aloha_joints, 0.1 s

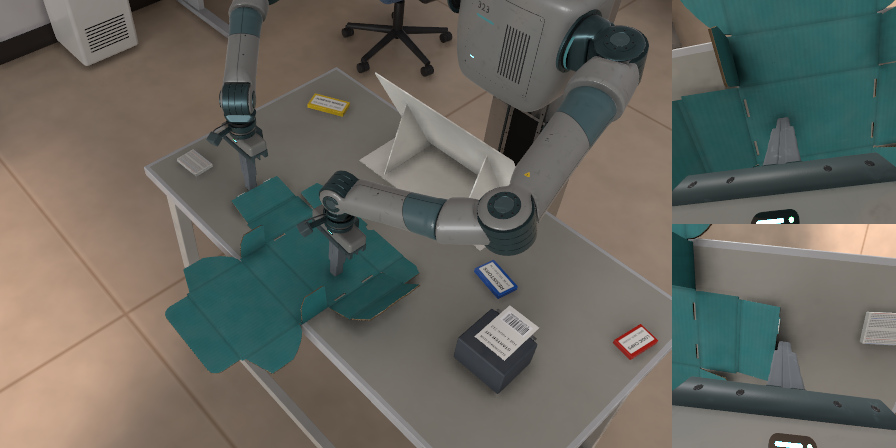R joints 81 51 -105 96 -96 66 -132, 602 -334 23, 1 6 -100, -3 -100 -6, 0. L joints 75 16 -96 86 -103 76 -110, 612 10 15, 0 -4 -100, -3 -100 4, 0. Torso joints 766. Base. Camera 1270 760 1285, -44 -50 -75, -76 65 1
[1.310, 0.278, -1.683, 1.495, -1.800, 1.329, -1.916, 0.00, 1.415, 0.894, -1.825, 1.672, -1.679, 1.160, -2.309, 0.00, 0.766, 0.000, 0.000, 0.000]

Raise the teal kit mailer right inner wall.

[1.297, 0.278, -1.685, 1.482, -1.805, 1.311, -1.927, 0.00, 1.402, 0.879, -1.835, 1.663, -1.687, 1.132, -2.299, 0.00, 0.766, 0.000, 0.000, 0.000]
